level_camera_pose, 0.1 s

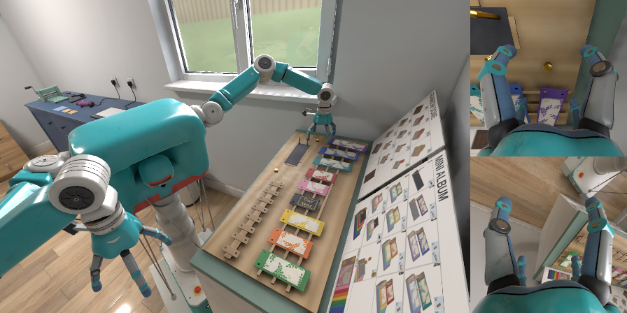R -258 403 254, -1 100 0, 80 1 60, 126, tips 0 -73 123, 72 0 123, 0 72 123, -72 0 123. L 348 567 947, -1 100 1, -20 -1 98, 118, tips 0 65 123, 66 0 123, 0 -66 123, -66 0 123. Base. Camera 611, -7 56 83, 99 13 0
R435601313499600500580501560126t500500500i500500500m500500500r500500500 L587642487499600501480499598118t500500500i500500500m500500500r500500500 B500500500

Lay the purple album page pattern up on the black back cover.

L590641485499600501480499598119
